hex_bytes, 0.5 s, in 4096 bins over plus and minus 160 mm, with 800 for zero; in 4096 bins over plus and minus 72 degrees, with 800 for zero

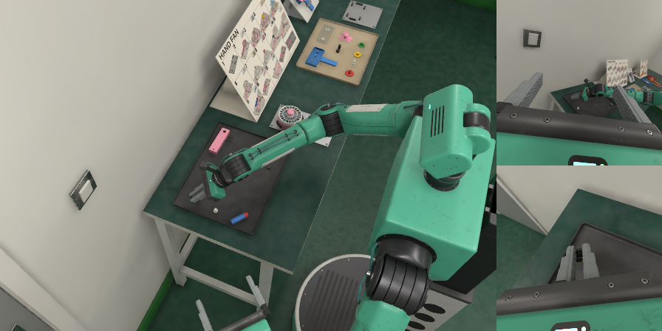R -171 1472 818, -72 68 -15, -22 -1 98, 11. L -38 1051 341, -41 7 91, 90 -13 41, 110. Base. Camera 1526, 1 84 54, 100 -1 0

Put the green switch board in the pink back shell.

73AA073837857FF873EA9802805801800800800000800800800
